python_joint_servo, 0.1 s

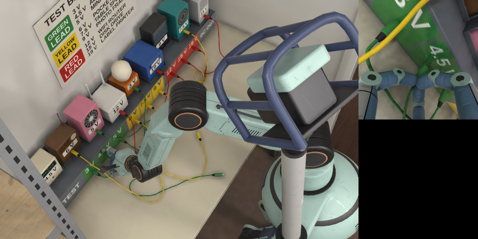R joints -32 50 105 54 -40 37, 569 241 32, 76 -9 -64, 22 -90 38, 2, tips 0 -11 133, 5 2 130, -9 6 133. Torso joints 287. Base. Camera -158 716 1541, 34 -41 -84, -83 -55 -7
arm.servo_j([-0.564, 0.881, 1.832, 0.945, -0.695, 0.650])
arm.gripper.move(0.002)
arm.move_thumb(0.000, -0.011, 0.133)
arm.move_index(0.005, 0.002, 0.130)
arm.move_middle(-0.009, 0.006, 0.133)
torso.move(0.287)
base.move(0.000, 0.000, 0.000)

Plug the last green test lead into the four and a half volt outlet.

arm.servo_j([-0.557, 0.887, 1.814, 0.948, -0.686, 0.639])
arm.gripper.move(0.000)
arm.move_thumb(0.000, -0.005, 0.129)
arm.move_index(0.000, 0.000, 0.127)
arm.move_middle(-0.001, 0.000, 0.127)
